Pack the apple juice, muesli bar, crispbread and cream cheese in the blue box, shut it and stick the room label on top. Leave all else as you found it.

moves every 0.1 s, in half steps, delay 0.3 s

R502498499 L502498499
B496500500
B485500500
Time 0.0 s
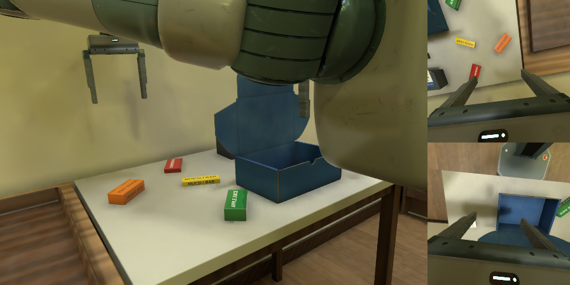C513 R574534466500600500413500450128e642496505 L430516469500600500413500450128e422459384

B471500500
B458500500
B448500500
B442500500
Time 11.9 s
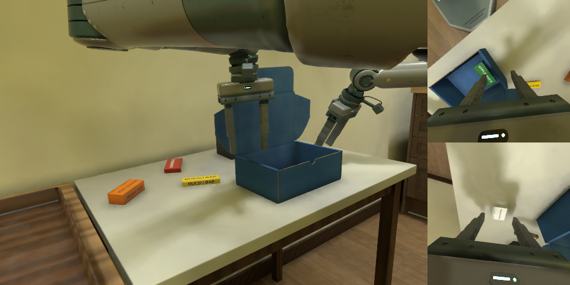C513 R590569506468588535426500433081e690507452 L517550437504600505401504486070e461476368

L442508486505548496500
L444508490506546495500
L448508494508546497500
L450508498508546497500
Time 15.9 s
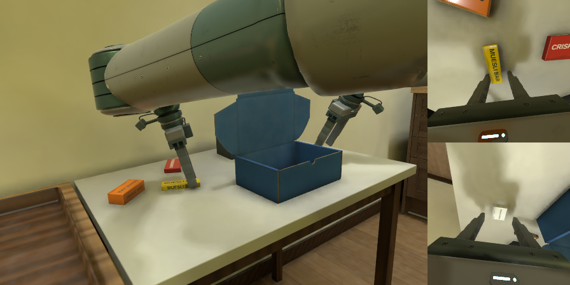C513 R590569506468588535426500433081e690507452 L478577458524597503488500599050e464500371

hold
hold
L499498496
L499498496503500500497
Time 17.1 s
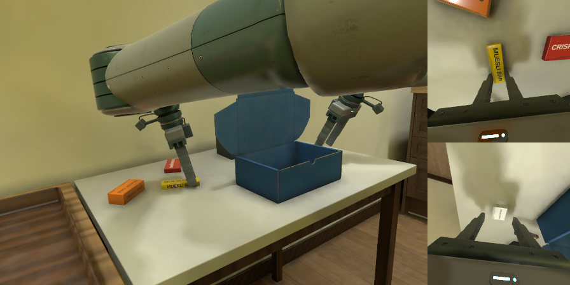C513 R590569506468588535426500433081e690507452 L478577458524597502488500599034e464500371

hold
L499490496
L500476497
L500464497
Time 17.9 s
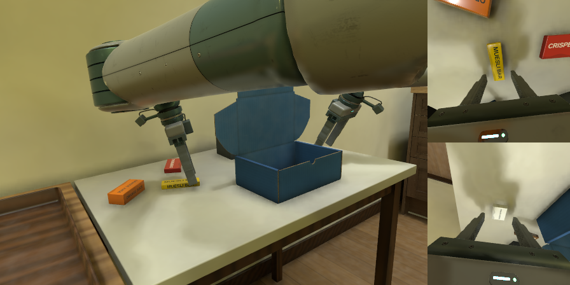C513 R590569506468588535426500433081e690507452 L478573458523597503488500599070e464499371

hold
hold
L489492496499500506500e506488508
L478486494499500516500
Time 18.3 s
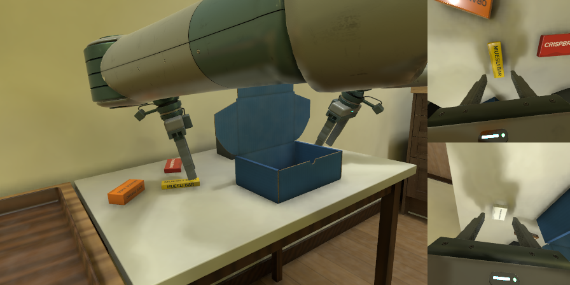C513 R590569506468588535426500433081e690507452 L478570458523597503488500599070e463497370

L464488492498502527500
L457496490498502534500
L460506493497502532500
L468510494498502524500
L482510496498500514500
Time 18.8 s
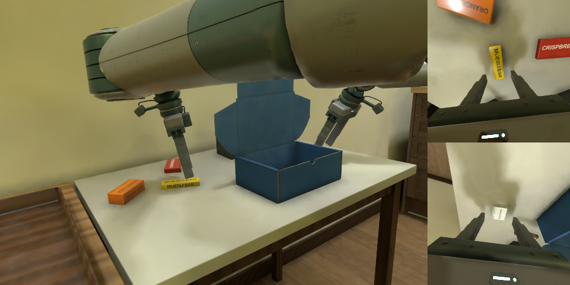C513 R590569506468588535426500433081e690507452 L475569457516599502489500599070e463494371

hold
L498500497500500503500
hold
hold
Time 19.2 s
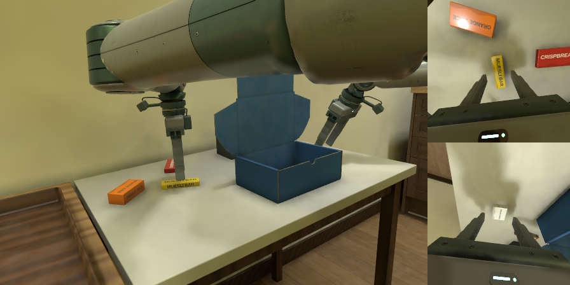C513 R590569506468588535426500433081e690507452 L470570457502600500489500599070e464492371

L499512496
L499526496
L499536496
L500536497
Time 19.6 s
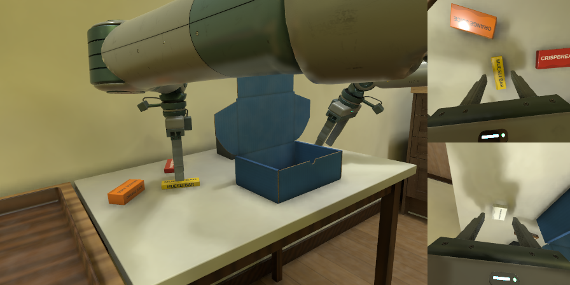C513 R590569506468588535426500433081e690507452 L469571457500600500489500599070e464492372

L500524497
hold
hold
L500498497500500500472
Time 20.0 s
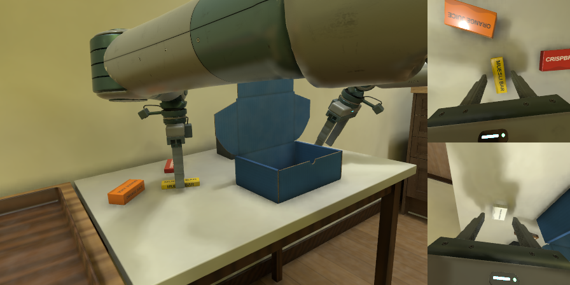C513 R590569506468588535426500433081e690507452 L469577456500600500489500599070e464495372

hold
hold
hold
L500498497500500500489
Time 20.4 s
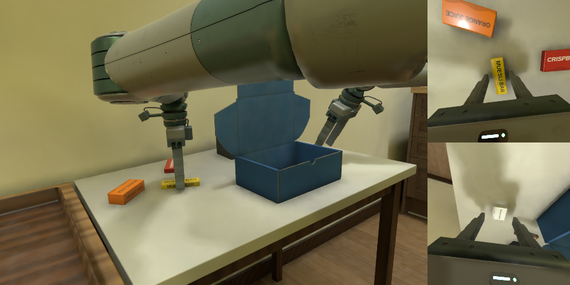C513 R590569506468588535426500433081e690507452 L469578456500600500489500599044e464496372

hold
hold
hold
L500470497
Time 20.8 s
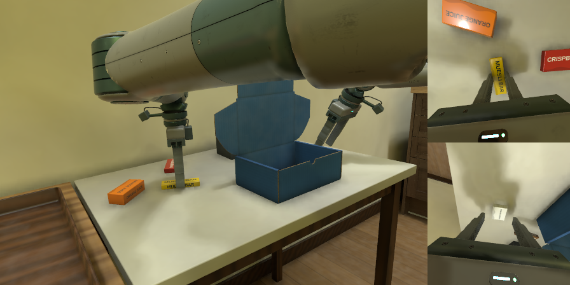C513 R590569506468588535426500433081e690507452 L469577456500600500489500599033e465496372

L501442492500498500500e495466496
L503416468502486499500e471446475
L506412438500474500500e451444449
L508432411500462500500
L514458399500456500500
L524474403499452498500
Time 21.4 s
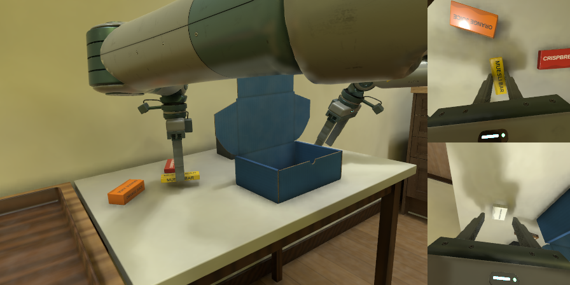C513 R590569506468588535426500433081e690506452 L470570455500600500487500599033e463491370

L535480413499452498500
L545480428499452498500
L553478437499450498500e483482471
L560478447499450498500
